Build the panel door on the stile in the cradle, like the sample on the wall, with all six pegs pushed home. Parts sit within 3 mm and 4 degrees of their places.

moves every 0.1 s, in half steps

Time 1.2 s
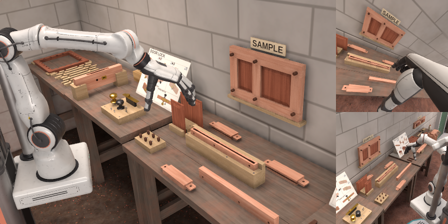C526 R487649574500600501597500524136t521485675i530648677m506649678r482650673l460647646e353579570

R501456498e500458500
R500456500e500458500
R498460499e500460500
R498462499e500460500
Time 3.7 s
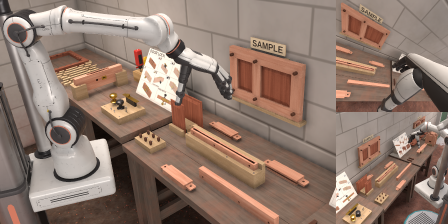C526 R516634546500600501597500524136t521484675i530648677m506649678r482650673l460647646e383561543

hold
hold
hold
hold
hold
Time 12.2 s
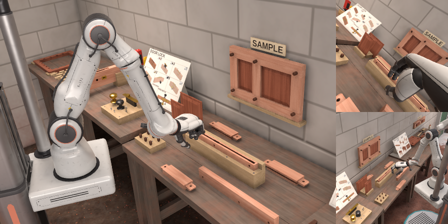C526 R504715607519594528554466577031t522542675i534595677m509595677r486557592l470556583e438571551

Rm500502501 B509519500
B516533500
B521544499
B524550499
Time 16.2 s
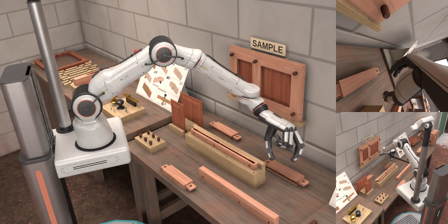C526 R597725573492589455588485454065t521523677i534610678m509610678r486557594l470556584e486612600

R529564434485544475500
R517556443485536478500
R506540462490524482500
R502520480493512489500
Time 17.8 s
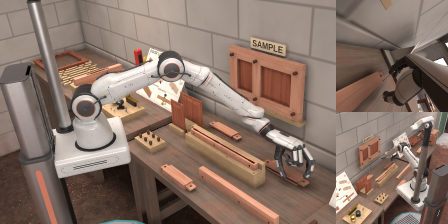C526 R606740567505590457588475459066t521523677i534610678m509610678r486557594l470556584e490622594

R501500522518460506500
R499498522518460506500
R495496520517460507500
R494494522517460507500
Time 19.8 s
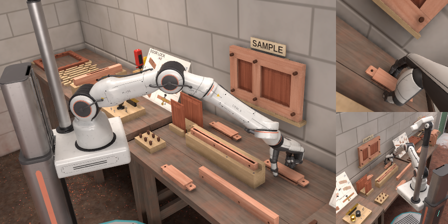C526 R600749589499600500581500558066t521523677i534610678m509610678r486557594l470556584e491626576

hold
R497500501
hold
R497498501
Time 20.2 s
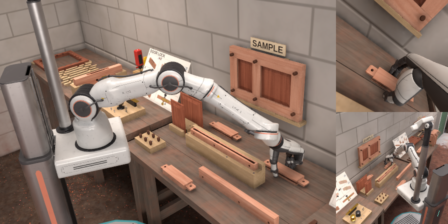C526 R600750589500600500581500558066t521523677i534610678m509610678r486557594l470556584e491627576

Rt500504500i500497500m500497500
Rt500506500i500495500m500495500
Ri500495500m500495500
Rt500504500i500495500m500495500
Rt500504500i500495500m500495500
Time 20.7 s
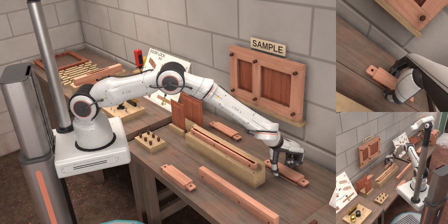C526 R600750589500600500581500558055t521528677i534605678m509605678r486557594l470556584e491627576

Ri500495500m500495500
Rt500504500i500495500m500495500
Rt500504500i500494500m500494500
Rt500505499i499497499m500497499
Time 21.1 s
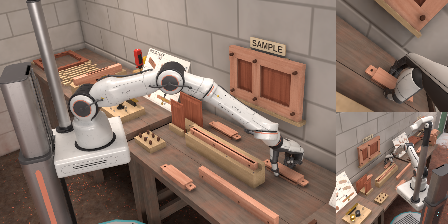C526 R600750589500600500581500558047t521531677i534600678m509600678r486557594l470556584e491627576

Rt501517496i499493498m500493497r500501497l501500497
Rt502528493i498489497m499489496r500500496l501501496
Rt503530492i498486497m499487495r500500496
Rt502530492i498485496m499485495r500500496l501501496
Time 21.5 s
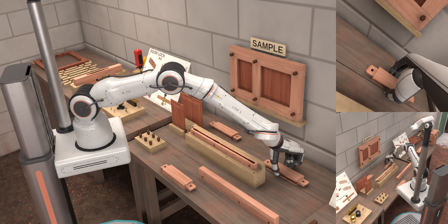C526 R600750589500600500581500558044t522534676i533599678m509599678r486557590l470556581e491627576

R498490499r500500496
R497480501i499484496r500500496l501501497
R497458501r499501496l500501497
R496440502501498498500
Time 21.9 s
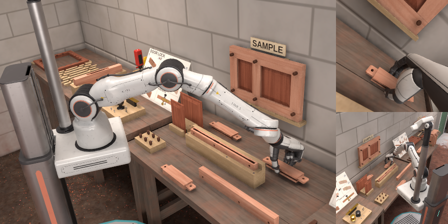C526 R600744589500600500581500558043t521534676i534599678m509599678r486558585l470558576e490624576

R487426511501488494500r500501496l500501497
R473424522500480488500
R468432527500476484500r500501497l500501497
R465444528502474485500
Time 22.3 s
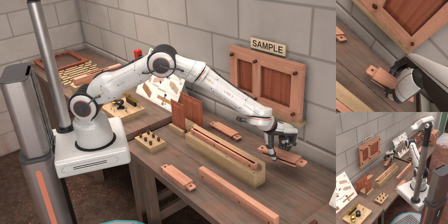C526 R595730594510599501572492569043t521534676i534598678m509599678r486559581l469559573e485610577

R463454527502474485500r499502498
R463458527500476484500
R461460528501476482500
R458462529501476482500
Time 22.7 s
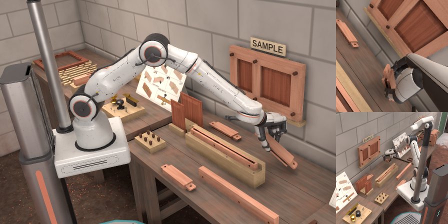C526 R588720600523597504556483581043t521534676i534598678m509598678r486560580l469559572e479599577

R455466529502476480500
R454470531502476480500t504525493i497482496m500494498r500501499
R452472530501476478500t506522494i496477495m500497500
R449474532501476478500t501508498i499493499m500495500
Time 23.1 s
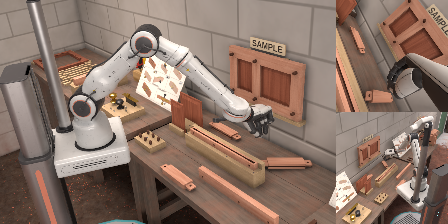C526 R581714606537593509540476588001t524561669i532582674m508584673r486561579l469559572e473591578

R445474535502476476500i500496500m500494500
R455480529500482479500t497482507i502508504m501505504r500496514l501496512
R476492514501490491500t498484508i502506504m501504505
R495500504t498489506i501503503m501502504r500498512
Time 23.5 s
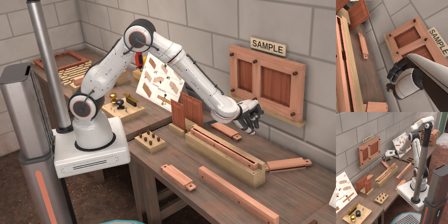C526 R573710611548587514525471592013t522550675i533586677m509585677r486557590l470555582e468586579

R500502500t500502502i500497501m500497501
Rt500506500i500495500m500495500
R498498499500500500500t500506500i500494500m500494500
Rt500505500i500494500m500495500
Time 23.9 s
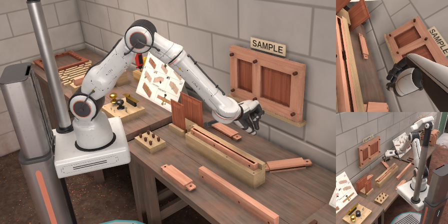C526 R573710611547587514525471593004t521554677i534580678m509579678r486557594l470555584e468586579

Rt500504500i500494500m500494500
R497498501t500504500i500494500m500495500 B500498500
Rt500506498i499496498m500496498r500500499 B502490500
Rt501518493i498490496m499492495r500500496l500501497 B505475500
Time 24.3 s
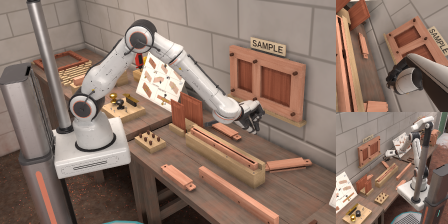C526 R574710609548587514525472593000t522559676i533574678m509574677r486557593l470555584e469586577

Rt503528489i497486494m498487493l501501496 B508460500
Rt502518493i498490497m499491496r500500496l502501496 B510453500
Rt501510497i499495498m500495498r500500496l501501496 B509454500
Rt500501499i500499499m501500500r500500496 B507463500
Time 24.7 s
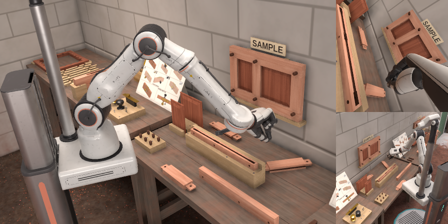C526 R582710592547587514525471592000t521561675i534573678m509572677r486557589l471557579e477586560

Rt500499500i500501500r500501496l500500497 B504478500
Rm499500500r500501496l500501497
Ri500499500r499502498l500501498
Rl500501500
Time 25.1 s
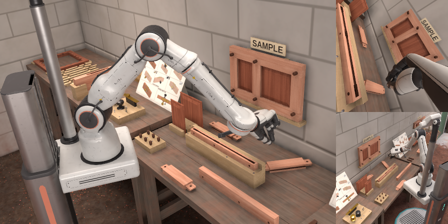C526 R584710588547587514525471593000t521559676i534574678m508573677r486558584l470558576e479586555

Ri499498500r500501501l500500502
Rt500502500i499499500l501499502
Rm501499500r500500501
Rt500503500
Rt500503499i500498499
hold
Rm500498499
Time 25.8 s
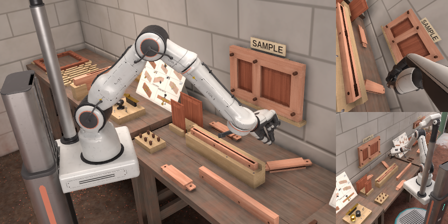C526 R584710588547587514525471592000t521560676i534573678m509573678r486559585l470557578e479586555

hold
R502502501500498500500t500500499i499501500m500501500r500500501l500500501
R508508502498494503500t500487501i501513502m500512501r500500503l500500502
R517520503498490508500t501476502i502527502m501528502r500497505l501499506
R527532505496484511500t500470501i501531500m500532500r500497505l501499506
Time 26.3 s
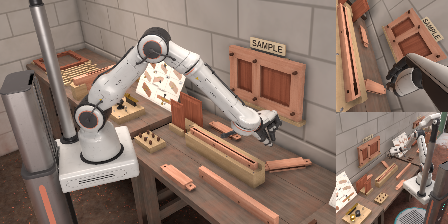C526 R586712588544588515522473594016t522548677i535586679m509586679r486558589l470557580e482589555

R534544506494480515500t500474500i499523499m500522499r500499504l501498504
R537544508491478516500i498512499m499512499l500499502
R534540509491480516500r500501502
R532538512489482515500t500498500
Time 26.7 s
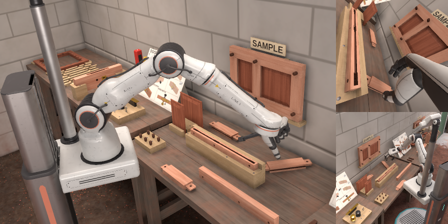C526 R593723590530594516509481598065t521523677i534609679m509609678r486556593l470555585e493604555

R530536513487484514500
R529534517487486514500
R527532518487488511500
R524530523486488508500
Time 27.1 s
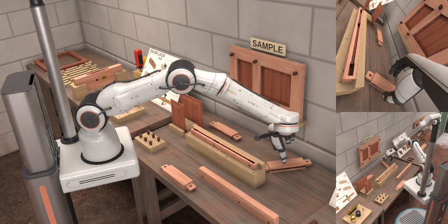C526 R599731593518598510499490600066t521522677i533609679m509610678r486557593l470555585e501621558

R522528527487490506500
R520528533488494505500
R516526528492496502500
R505522515496498500500
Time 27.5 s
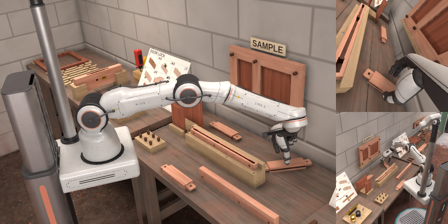C526 R602737598513599502493498600066t522522677i533609679m509610678r486557593l470555585e505637564

R500514500
hold
hold
hold
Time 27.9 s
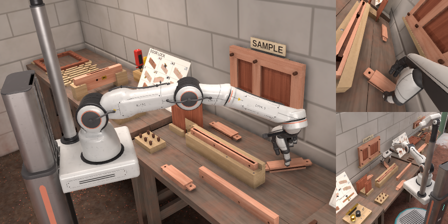C526 R603740599513599501493500600066t522522677i533609679m509610678r486557593l470555585e505638564

hold
R507504500
R515510502
R512520503
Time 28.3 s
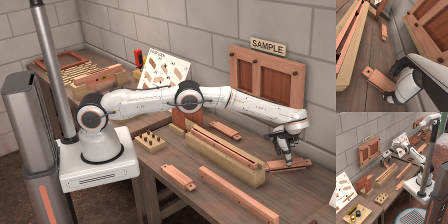C526 R605741599513599501493499600066t522522677i533609679m509610678r486557593l470555585e505644564

R506524501
R503528499
R500528500
R498524499
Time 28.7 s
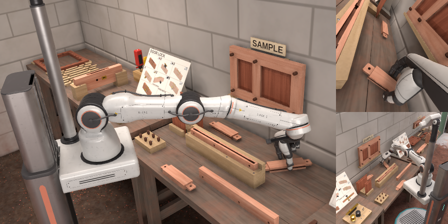C526 R606747600513599501493499600066t522522677i533609679m509610678r486557593l470555585e505654564

R498518499
hold
hold
hold
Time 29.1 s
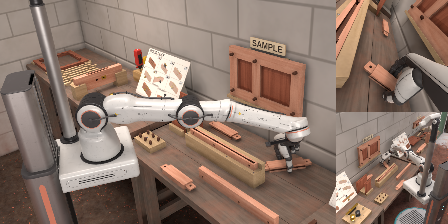C526 R606750599513599502493499600066t522522677i533609678m509610678r486557593l470555585e505657564

hold
Rt500504500i500496500m500497500
Rt500507500i500494500m500495500
Ri500494500m500495500
Rt500506500i500494500m500495500
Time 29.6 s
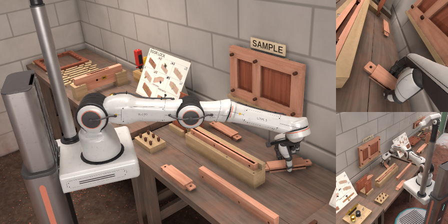C526 R606750599513599501493499600054t522529677i533603678m509605678r486557593l470555585e505657564

Rt500505500i500493500m500495500
Rt500505500i500493500m500495500
Rt500505500i500499500m500495500
Rt500500499m500495500
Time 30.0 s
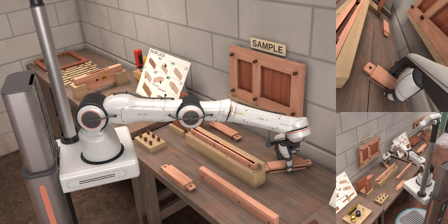C526 R606750599513599502493499600047t522531677i534600679m509600678r486557593l470555585e505657564

Rt500507498i500494498m500498499
Rt501518496i499488497m500493497r500501497l501501497
Rt502530493i498484497m500489496r500500496l501501496
R497498501t503533491i498483496m500487495r500500496
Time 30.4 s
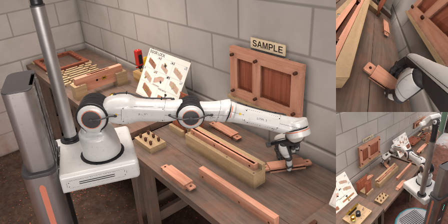C526 R606750599513599502493499600044t521533677i534598678m509599678r486557590l470556582e505657564

R497496501r500500496l501501496
R497492501t503531492r500500496
R498482499r500500496l501501497
R497460498m499486496r499501496l500501497
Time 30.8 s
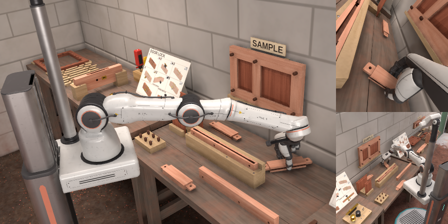C526 R606748599513599502493499600043t521533676i534598678m509599677r486557586l470557578e505656564

R495444497503500499500
R488438488508502498500r500501496l500501497
R479444481513504498500
R474438485516506496500t504531492m499486495r500501497l500501497
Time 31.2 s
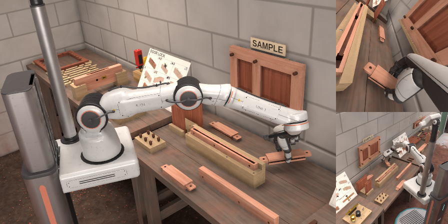C526 R604736597516598508495493600043t521533676i534598678m509599678r486558582l470558574e505637562

R473432498520506493500
R470428508519504491500r499502498l500501498
R465428512519504488500
R453436512517502487500
